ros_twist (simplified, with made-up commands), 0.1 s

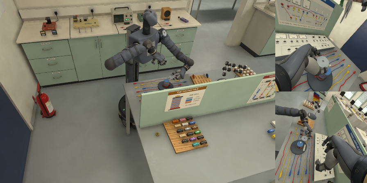R 359 -210 349, -6 9 -99, 84 54 0, 40, tips 15 9 116, 15 85 117, 7 43 74, -10 40 66, -22 39 60. L 424 -40 144, -62 -58 -53, -68 73 0, 29, tips 16 -16 124, 14 -75 125, 6 -45 65, -10 -42 57, -22 -41 52. Base. Camera 1008 -1283 1238, -45 56 -70, 76 65 3

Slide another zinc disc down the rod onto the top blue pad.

right_twist: {linear: {x: 0.000, y: 0.000, z: 0.000}, angular: {x: 0.00, y: 0.00, z: 0.00}}
right_gripper: {position: 0.040}
right_thumb: {thumb_x: 0.000, thumb_y: 0.000, thumb_z: 0.000}
right_index: {index_x: 0.000, index_y: 0.000, index_z: 0.000}
right_middle: {middle_x: 0.000, middle_y: 0.000, middle_z: 0.000}
right_ring: {ring_x: 0.000, ring_y: 0.000, ring_z: 0.000}
right_little: {little_x: 0.000, little_y: 0.000, little_z: 0.000}
left_twist: {linear: {x: -0.091, y: -0.019, z: 0.000}, angular: {x: 0.00, y: 0.00, z: 0.00}}
left_gripper: {position: 0.014}
left_thumb: {thumb_x: 0.000, thumb_y: 0.000, thumb_z: 0.000}
left_index: {index_x: 0.000, index_y: 0.000, index_z: 0.000}
left_middle: {middle_x: 0.000, middle_y: 0.000, middle_z: 0.000}
left_ring: {ring_x: 0.000, ring_y: 0.000, ring_z: 0.000}
left_little: {little_x: 0.000, little_y: 0.000, little_z: 0.000}
cmd_vel: {linear: {x: 0.000, y: 0.000}, angular: {z: 0.00}}
